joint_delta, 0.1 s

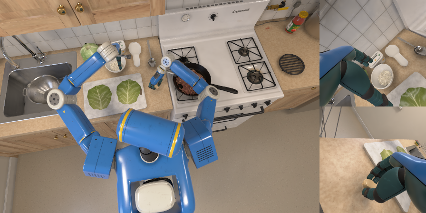R joints 53 41 -43 85 100 -89 -70, 532 -88 944, 0 0 -100, -45 89 0, 21, tips 16 29 124, 21 65 125, 4 66 125. L joints 84 53 -48 101 66 -97 60, 603 104 1204, 0 0 -100, -100 0 0, 96, tips 15 12 123, 21 -106 124, 4 -106 125. Torso joints 630. Base. Camera -37 -38 2054, 35 -4 -93, -15 -99 -1

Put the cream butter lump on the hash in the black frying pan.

R516531527518530467516485t500503500i500499500m500499500
